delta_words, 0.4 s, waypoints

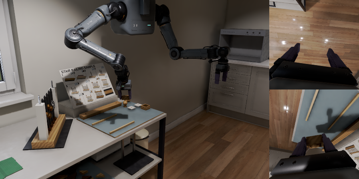R -59 498 1431, 10 94 32, -99 7 12, 53. L 614 422 1568, 0 100 0, 74 0 67, 94. Camera 698, 0 30 95, 100 0 0

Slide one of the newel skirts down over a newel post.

R left 77 up 56 near 104 tipnear 6 ccw 26 tipleft 3 close 12 L right 0
